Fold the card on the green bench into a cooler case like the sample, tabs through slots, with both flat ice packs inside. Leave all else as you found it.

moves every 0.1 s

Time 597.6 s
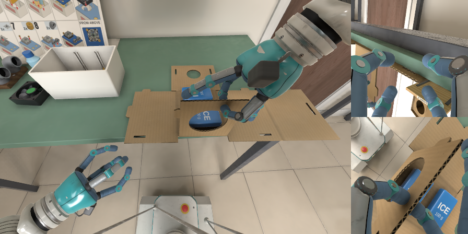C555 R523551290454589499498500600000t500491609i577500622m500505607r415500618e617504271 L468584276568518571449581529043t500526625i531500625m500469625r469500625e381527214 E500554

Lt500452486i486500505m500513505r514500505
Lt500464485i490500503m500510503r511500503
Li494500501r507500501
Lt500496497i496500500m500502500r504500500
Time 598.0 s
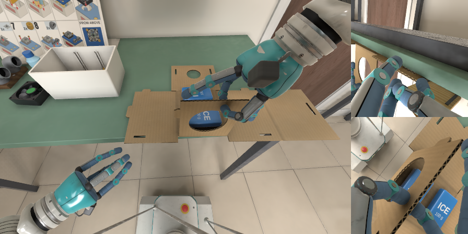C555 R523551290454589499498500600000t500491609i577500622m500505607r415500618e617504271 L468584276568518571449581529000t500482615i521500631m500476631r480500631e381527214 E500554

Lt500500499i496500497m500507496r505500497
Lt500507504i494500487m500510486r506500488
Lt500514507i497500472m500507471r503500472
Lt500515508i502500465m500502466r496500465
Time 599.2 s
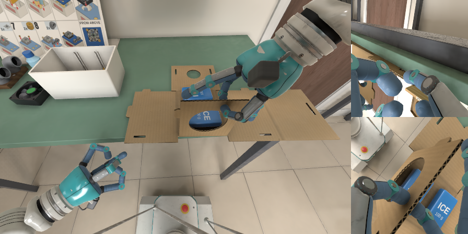C555 R523551290454589499498500600000t500491609i577500622m500505607r415500618e617504271 L469584280568517571449581529006t500500623i519500591m500481591r481500591e382528216 E500554

L506495523
L504489515
L502483506499501499500
L501476502496502497500
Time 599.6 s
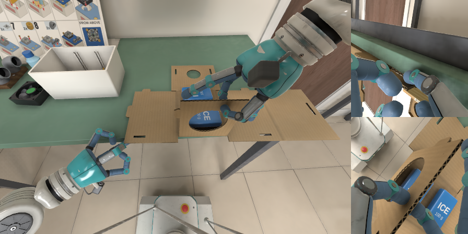C555 R523551290454589499498500600000t500491609i577500622m500505607r415500618e616504271 L471580287569518571449581529006t500500623i519500591m500481591r481500591e382528219 E500554

L504469502494502496500e492494489
L509466502492503496500e499499479
L516465500490504495500e515509464
L521465499490504494500e541521448
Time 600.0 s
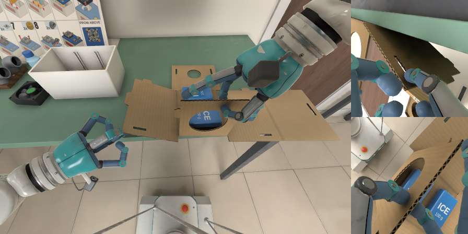C555 R523551290455589499498500600000t500491609i577500622m500505607r415500618e617504271 L474566287573522565456587521008t500502624i519500591m500481591r481500591e383528209 E500554

L522468499491504495500t500498499
L524473500491504496500t500497499
L528477501490504497500
L531480501489503497500t500496498
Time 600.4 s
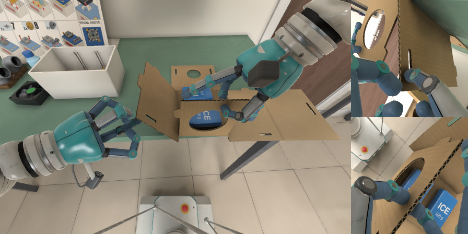C555 R523551290454589499498500600000t500491609i577500622m500505607r415500618e617504271 L483555288577525559462592512007t500501624i519500591m500481591r481500591e405537195 E500554

L534483501489503497500
L530488500491503497500
L523493500494502498500e520505508
L513497500496501499500
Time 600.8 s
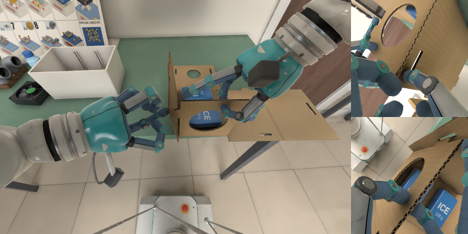C555 R523551290454589499498500600000t500491609i577500622m500505607r415500618e617504271 L497549288581530551466594499005t500499623i519500591m500481591r481500591e420541197 E500554

L505498500
hold
hold
L503499500t500499499
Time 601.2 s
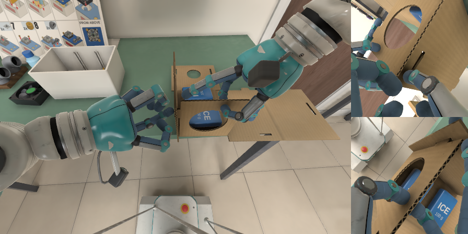C555 R523551290454589499498500600000t500491609i577500622m500505607r415500618e617504271 L498549288581531550466594498005t500499623i519500591m500481591r481500591e421541197 E500554

L507498500499501499500
L508498500498501499500
L507499500
L505499500
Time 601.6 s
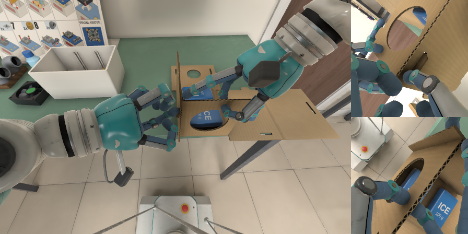C555 R523552290455589499498500600001t500491609i577500622m500505607r415500618e617504271 L501549288581531549467594496005t500499622i519500591m500481591r481500591e423542198 E500554

hold
R499498498m500494496 L501498500t500500501
R499497498t500503499m500495497 L499499500
R498497498t500501500m500498499 L498499500
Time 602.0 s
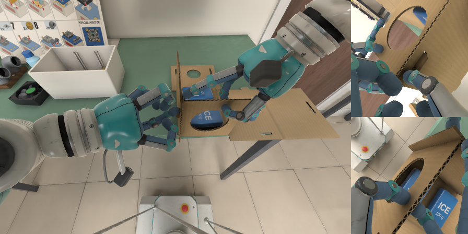C555 R523551290455589499498500600000t500492609i577500622m500506608r415500618e617503271 L500549288582531549467594496005t500499623i519500591m500481591r481500591e423542198 E500554

Rt500499500m500500499 Lt500501500
Rt500497499m500502499
Rt500496499m500503499
Rt500496500m500504500 Lt500501500
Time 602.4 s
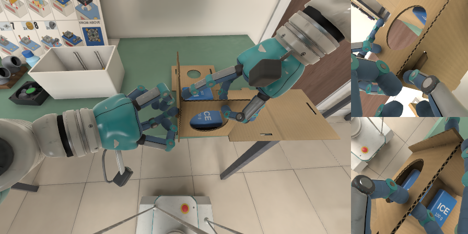C555 R523551290455589499498500600006t500489609i577500622m500508607r415500618e617503271 L500549288582531549467594496005t500499623i519500591m500481591r481500591e423542198 E500554

Rm500503500
Rt500498501i509500495m500504502r495500496
R501497500t500498501i514500491m500505503
R504489500t500498501i514500491r491500493
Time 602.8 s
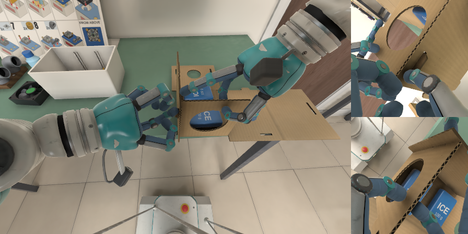C555 R523550290455589499498500600013t500486610i585500617m500512609r414500617e617503271 L500549288582531549467594496006t500500623i519500591m500481591r481500591e423542198 E500554

R509482500i512500491m500504502r491500493
R522483501503500500500t500499501i508500494
R536489503505501500500i505500496m500502501r496500497
R545500504507501501500r497500497
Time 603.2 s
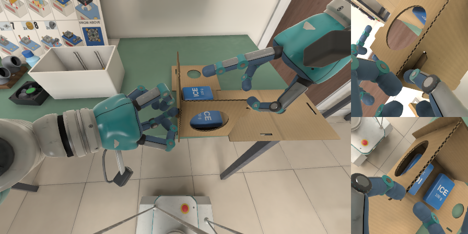C555 R535545291454589504499495600017t500484611i595500610m500515610r407500611e625497267 L500549288582531549467594496006t500500623i519500591m500481591r481500591e423542198 E500554

R550510505509501501500i501500499r497500497
R551514504511501501500
R550516502513501501500i501500499
R542517495515501501500
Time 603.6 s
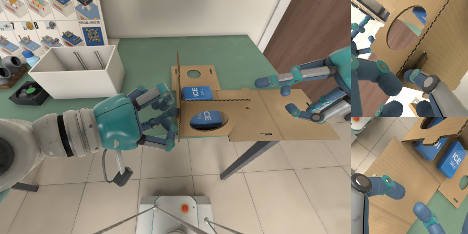C555 R556552293453586520500478597018t500484611i596500609m500516611r407500611e640489248 L500549288582531549467594496006t500500623i519500591m500481591r481500591e423542198 E500554

R532516489517502502500
R524515485518502502500
R518514483518501502500
R513514482518501502500
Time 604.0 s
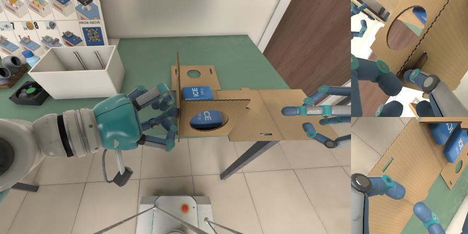C555 R566558287450575543504452588018t500484611i596500608m500516611r407500611e646487228 L500549288582531549467594496006t500500623i519500591m500481591r481500591e423542198 E500554

R510514481518502502500e498517450
R509514480518502502500e492522445
R509514480518502501500e485526438
R509514481518502501500e477528436
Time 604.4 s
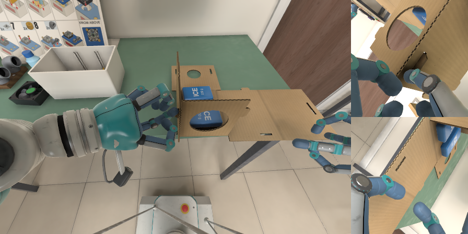C555 R569563280450561561508433574018t500484611i596500608m500516611r407500611e643496205 L500549288582531549467594496006t500500623i519500591m500481591r481500591e423542198 E500554

R508515483518502502500e469529438
R506517487517502502500
R505518489517501502500
R504518493518502502500e453531465
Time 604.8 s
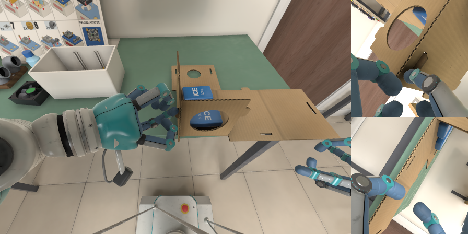C555 R573571275450538578512414550018t500484611i596500608m500516611r407500611e627509181 L500548288581531549467594496006t500500623i519500591m500481591r481500591e423542198 E500554

R502519495518502502500e453531477
R501520499518502502500
R500521500518502502500
R499519501516502502500
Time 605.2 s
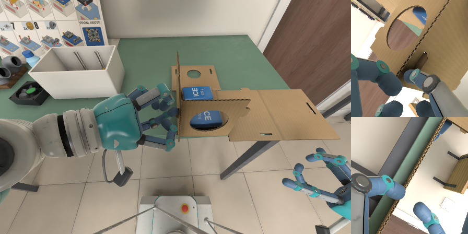C555 R573580275452514586516404525018t500484611i596500608m500516611r407500611e606523175 L500549288581531549467594496006t500500623i519500591m500481591r481500591e423542198 E500554

R499516501514501502500
R500512502511501501500
R500508501508501501500
R500503500
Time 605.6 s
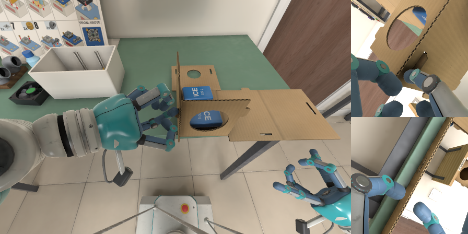C555 R573585275453500588518402510018t500484611i596500608m500516611r407500611e597530180 L500549288581531549467594496006t500500623i519500591m500481591r481500591e423542198 E500554

hold
hold
Rt500502501i497500503m500500502r499500500
Rt500511504i480500514m500499509r511500508
Rt500525504i451500523m500500515r544500520
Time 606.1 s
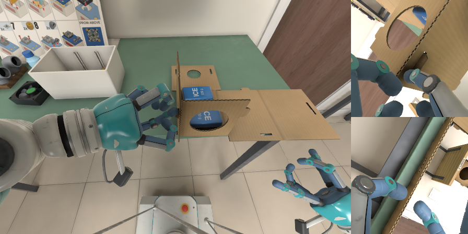C555 R573585275453500588518402510016t500487613i593500612m500516614r408500612e597531180 L500549288582531549467594496006t500500623i519500591m500481591r481500591e423542198 E500554

Rt500535498i433500520m500500516r567500519
Rt500530494i438500511m500505512r559500513
Rm500499505
Rm500497501
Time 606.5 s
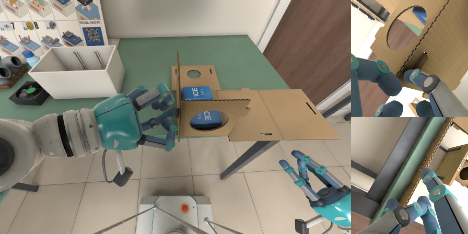C555 R573585275453500588518402510000t500519614i524500632m500524632r472500632e597531180 L500549288581531549467594496006t500500623i519500591m500481591r481500591e423542198 E500554

Ri491500498m500495499r508500499
Rt500499501i492500493m500489493r509500493
Rt500488507i494500480m500489479r509500479
Rt500485508i499500466m500493464r504500465
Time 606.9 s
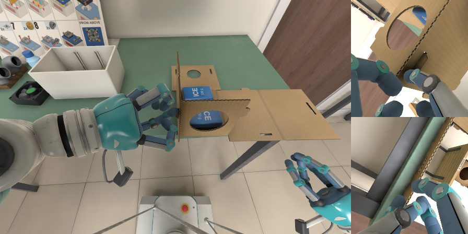C555 R573585275453500588518402510000t500517615i511500620m500521625r486500620e597531180 L500549288581531549467594496006t500500623i519500591m500481591r481500591e423542198 E500554

Rt500482508i504500466m500499464r497500468
Rt500485507i506500479r495500480
Rt500494502i506500492m500502489
Rt500497501i504500498m500503497r497500497
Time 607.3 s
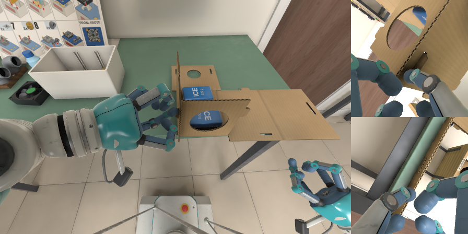C555 R573585275453500588518402510004t500501622i517500593m500519593r483500594e597531180 L500549288581531549467594496006t500500623i519500591m500481591r481500591e423542198 E500554

Ri504500498m500502498r498500497
R499499505t500499501i502500498m500500498
R497499513
R494499521
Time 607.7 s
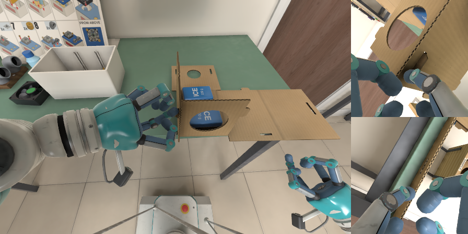C555 R572585279453500588518402510006t500500623i519500591m500519591r481500591e597532182 L500549288581531549467594496006t500500623i519500591m500481591r481500591e423542198 E500554

R493500527
R494497526
R496492519500499499500
R498487511501499498500
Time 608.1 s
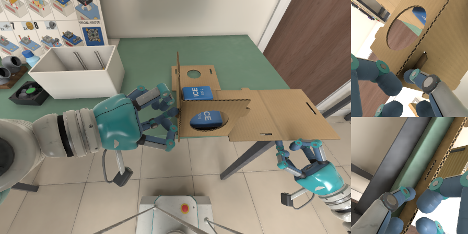C555 R570583289452500588517402510006t500500623i519500591m500519591r481500591e598534188 L500549288581531549467594496006t500500623i519500591m500481591r481500591e423542198 E500554

R499484504502499498500
R498479500502498496500
R495472500504496494500
R492468500505495492500
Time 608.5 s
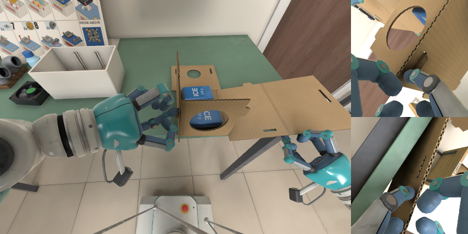C555 R569575289449500586511401507007t500499624i519500591m500519591r481500591e601531186 L500549288581531549467594496006t500500623i519500591m500481591r481500591e423542198 E500554

R488467500505494491500
R484468500505492491500 Lt500500501
R481470500506491490500t500502499
R478473500505490490500t500502498 Lt500501501
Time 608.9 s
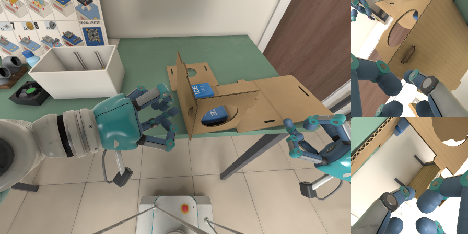C555 R561560289439502579494400498006t500500623i519500591m500519591r481500591e609527184 L500549288582531549467594496006t500500623i519500591m500481591r481500591e423542198 E500554

R476476501504489490500t500501499
R474479501503488490500
R473482501501487490500t500499501
R474486501499487491500
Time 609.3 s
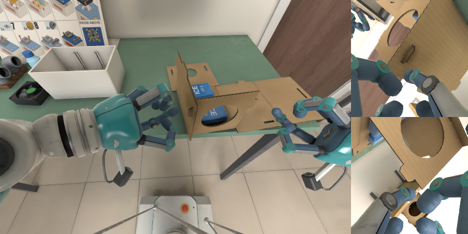C555 R549551289426510566480402492006t500500623i519500591m500519591r481500591e621522194 L500549288582531549467594496006t500500624i519500591m500481591r481500591e423542198 E500554

R477491501498488492500
R481494501499491493500
R487495500499494495500
R492497500499496497500
